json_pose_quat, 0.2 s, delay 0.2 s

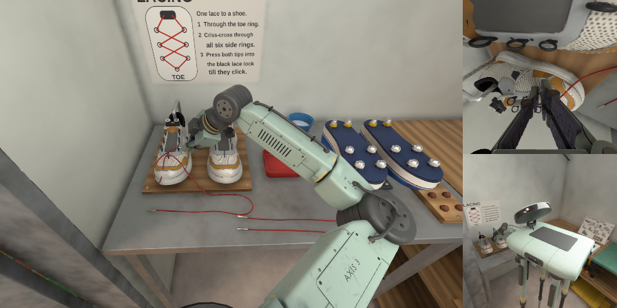R 755 -46 108, 47 44 -77, -88 17 -44, 5. Base. Head -17 41. Camera 236 -25 516, 72 -22 -66, -29 -96 0
{"arm": {"position": [0.755, -0.046, 0.108], "rotation": [0.341, -0.643, 0.685, -0.002], "gripper": 0.005}, "base": [0.000, 0.000, 0.000], "head": [-0.299, 0.722]}

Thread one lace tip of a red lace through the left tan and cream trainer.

{"arm": {"position": [0.741, -0.048, 0.112], "rotation": [0.207, -0.556, 0.805, -0.020], "gripper": 0.000}}
